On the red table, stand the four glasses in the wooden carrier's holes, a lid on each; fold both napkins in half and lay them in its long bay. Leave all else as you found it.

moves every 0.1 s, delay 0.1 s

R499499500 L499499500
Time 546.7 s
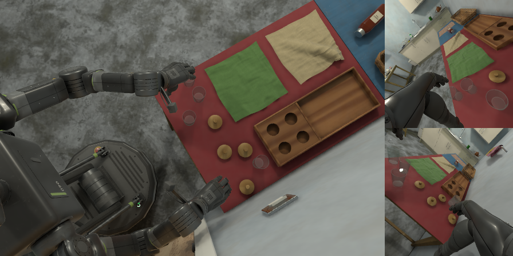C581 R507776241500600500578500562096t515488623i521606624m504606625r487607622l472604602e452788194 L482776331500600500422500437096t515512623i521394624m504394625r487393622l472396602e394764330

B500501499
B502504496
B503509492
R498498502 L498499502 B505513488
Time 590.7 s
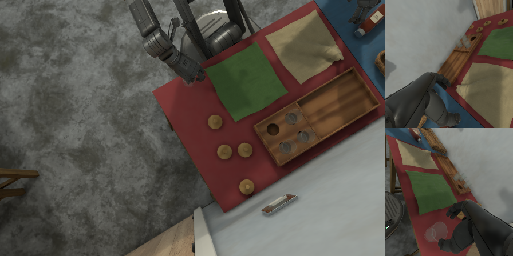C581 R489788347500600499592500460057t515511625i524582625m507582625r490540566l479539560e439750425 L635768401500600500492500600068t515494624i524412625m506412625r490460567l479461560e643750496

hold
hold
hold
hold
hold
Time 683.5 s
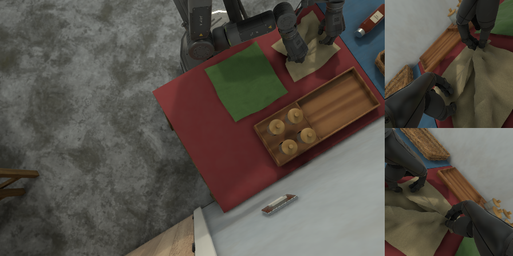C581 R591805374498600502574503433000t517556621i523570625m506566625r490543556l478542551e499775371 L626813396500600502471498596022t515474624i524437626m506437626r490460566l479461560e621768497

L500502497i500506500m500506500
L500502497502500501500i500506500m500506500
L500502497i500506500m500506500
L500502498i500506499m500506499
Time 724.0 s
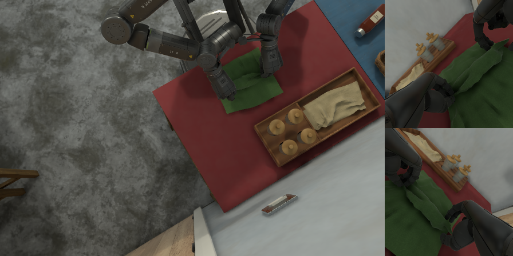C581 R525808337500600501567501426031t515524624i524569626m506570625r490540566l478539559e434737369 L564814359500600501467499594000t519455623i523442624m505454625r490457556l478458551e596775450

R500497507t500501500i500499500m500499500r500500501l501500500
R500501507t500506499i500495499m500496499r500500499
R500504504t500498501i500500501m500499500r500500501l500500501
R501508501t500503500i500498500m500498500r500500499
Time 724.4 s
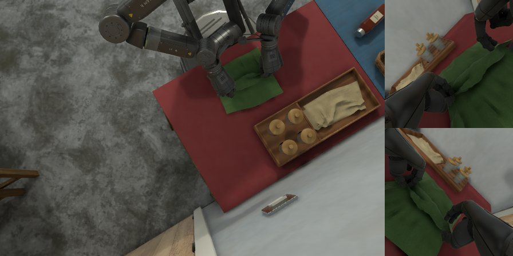C581 R524808340500600501567501426021t515530624i524565625m506567625r490540566l479539559e433737371 L564814359500600501467499594000t519455623i523442624m505454625r490457556l478458551e597775450

R503510498t500497501i500502500m500500501r500500501
R504510496
R504509495
R503507497
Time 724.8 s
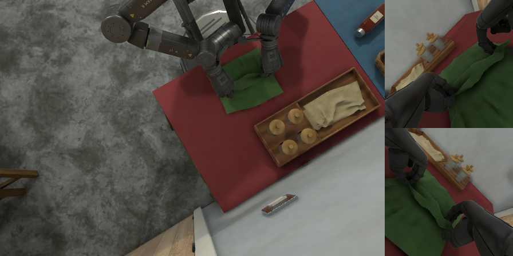C581 R525812339500600501567501426024t515527625i524567625m506567626r490540567l479539560e435741371 L564814359500600501467499594000t519455623i523442624m505454625r490457556l478458551e596775450

R502505498t500504500i500498500m500497500
Rt500506500i500496500m500495500r500500499
Ri500496500m500495500
Rt500502499i500495500m500494500
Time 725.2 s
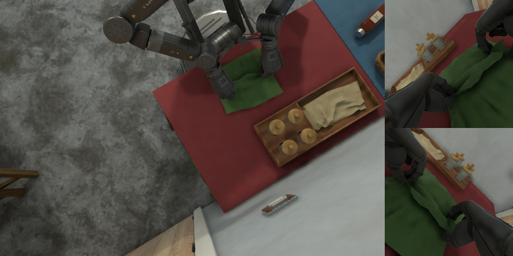C581 R525813339500600501568501426022t515527625i524564625m506564626r490540566l479539560e435741371 L564814359500600501467499594000t519455623i523442624m505454625r490457556l478458551e596775450

Ri500495500m500494500
Ri500495500m500494500
R500502500500500501500i500495500m500494500
Ri500495500m500499500
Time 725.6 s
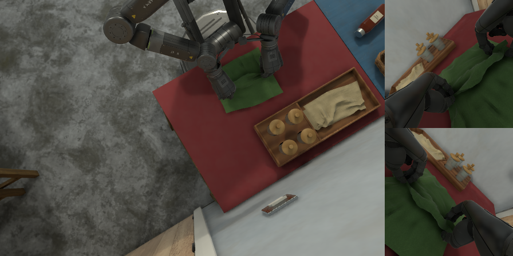C581 R526813338500600501568500426014t515529624i524558625m506558626r490540566l479539560e435741371 L564814359500600501467499594000t519455623i523442624m505455624r490457556l478458551e596775450

Ri500495500
Ri500495500
Ri500494499
hold
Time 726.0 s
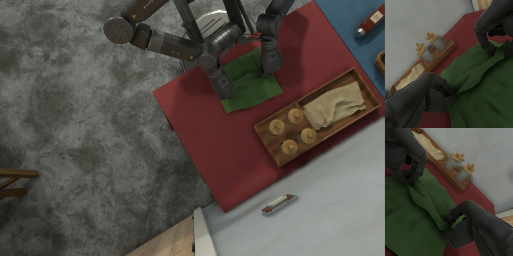C581 R525813338500600500568501426012t515529624i524554626m506558626r490540566l479539560e435741371 L564814359500600501467499594000t519455623i523442624m505455624r490457556l478458551e596775450

R500502502501500501500t501509498i498495498m500495498l500500499
Rt501517495i497494497m499492496r500500497l500500497
Rt502521493i497492496m499489495l501500497
Ri498491496r500500497
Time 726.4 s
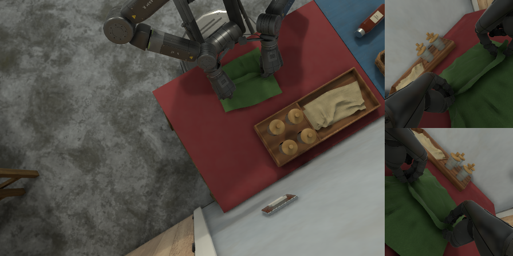C581 R525814338499600501568501426000t516536623i523550625m506552623r490540564l479539558e435741371 L564814359500600501467499594000t519455623i523442624m505455624r490457556l478458551e596775450

Rr500500497l501501498
Rl500500498
Ri497491497m500495498r500500497l500500498
Rr500500497l500500498
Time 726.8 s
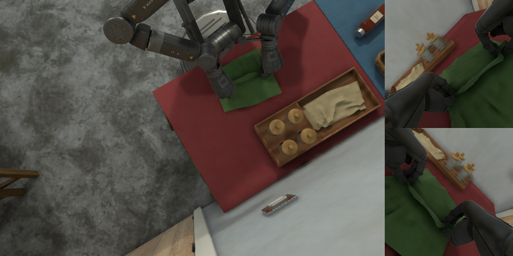C581 R525814338499600501568501426000t516537623i524549625m506551623r490540561l479540555e435741371 L564814359500600501467499594000t519455623i523442624m505455624r490457556l478458551e596775450

Rt501516495m500494498l500501498
Ri497490496r500501498l500501498
Rl500501498
Rt502517494i497489496m499493497r500501499
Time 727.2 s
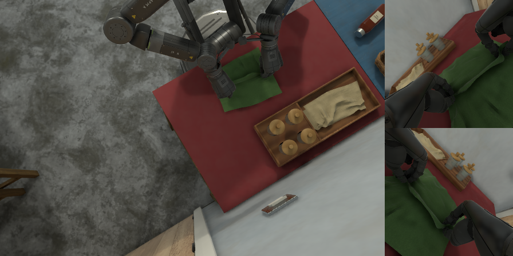C581 R525814338499600501568501426000t515537623i523549625m506550624r490541558l478541552e435741371 L564814359500600501467499594000t519455623i523442624m505455624r490457556l478458551e596775450

Rt502518494r499501499l500501499
Ri498489495
Rr500501499
Rm500493496r500501499
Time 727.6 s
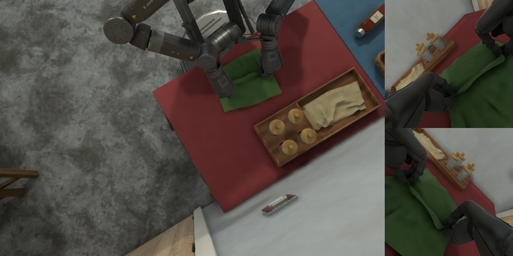C581 R525814338499600501568501426000t515537624i525547625m505549624r490542557l478542551e435741371 L564814359500600501467499594000t519455623i523442624m505455624r490457556l478458551e596775450

Rt502519493m500493496r500502499
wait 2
R501500500 L501499500
R501498500t502517494m499493497 L501498500t499485494m500508496
R501494500i495490496 L501494500t498486494
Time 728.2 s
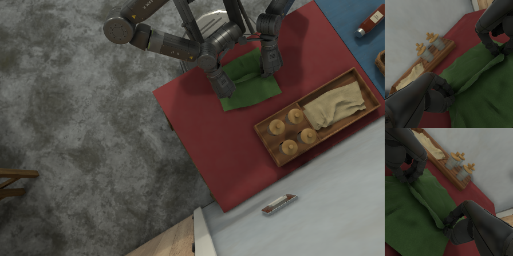C581 R525813338499600501568502426000t515538623i525548625m506549624r490543556l478542551e435741371 L564814359500600501467499594000t519454623i523441624m504456624r490457556l478458551e596775450

R501490501t502516494m500493497 L501490500
R501486500 L501486499i499505498m501502498
R501484500 L501484499t498490495i499505498
R502484500 L501483500
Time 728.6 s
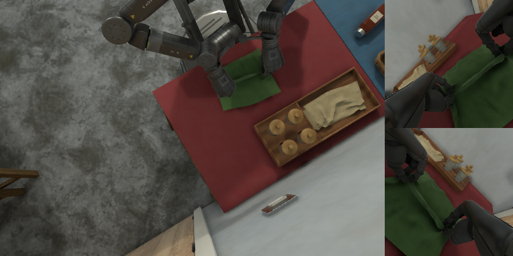C581 R525808338499600501568502426000t515538624i524548625m506549624r490543556l478542551e434738369 L564809359500600501467499594000t519451622i523439624m505461621r490457556l478458551e597775449

R501485500e497488490 L501484500t498491496e503498493
R501489500 L501489500e505497493
R501493500 L501494500e506496494
Le504497496
